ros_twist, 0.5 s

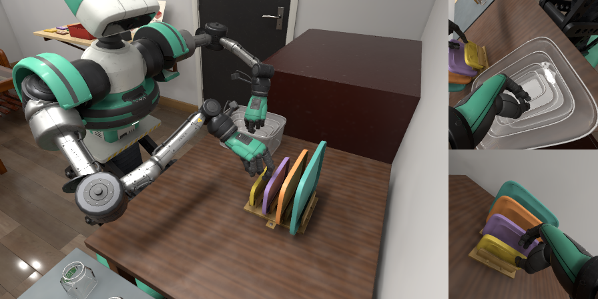R 524 19 911, 25 1 -97, 97 0 25, 25, tips 15 27 124, 24 67 125, 6 67 125, -10 40 66, -21 39 59. L 369 318 856, -4 30 -95, -13 95 30, 0, tips 16 -38 124, 25 -50 126, 7 -53 125, -10 -43 56, -22 -42 51. Base. Camera 740 -557 1427, -40 71 -58, 87 49 0

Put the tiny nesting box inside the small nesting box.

right_twist: {linear: {x: -0.002, y: 0.004, z: -0.049}, angular: {x: 0.00, y: 0.00, z: 0.00}}
right_gripper: {position: 0.025}
right_thumb: {thumb_x: 0.000, thumb_y: 0.000, thumb_z: 0.000}
right_index: {index_x: 0.000, index_y: 0.000, index_z: 0.000}
right_middle: {middle_x: 0.000, middle_y: 0.000, middle_z: 0.000}
right_ring: {ring_x: 0.000, ring_y: 0.000, ring_z: 0.000}
right_little: {little_x: 0.000, little_y: 0.000, little_z: 0.000}
left_twist: {linear: {x: 0.000, y: 0.002, z: 0.000}, angular: {x: 0.00, y: 0.00, z: -0.05}}
left_gripper: {position: 0.000}
left_thumb: {thumb_x: 0.000, thumb_y: 0.000, thumb_z: 0.000}
left_index: {index_x: 0.000, index_y: 0.000, index_z: 0.000}
left_middle: {middle_x: 0.000, middle_y: 0.000, middle_z: 0.000}
left_ring: {ring_x: 0.000, ring_y: 0.000, ring_z: 0.000}
left_little: {little_x: 0.000, little_y: 0.000, little_z: 0.000}
cmd_vel: {linear: {x: 0.000, y: 0.000}, angular: {z: 0.000}}
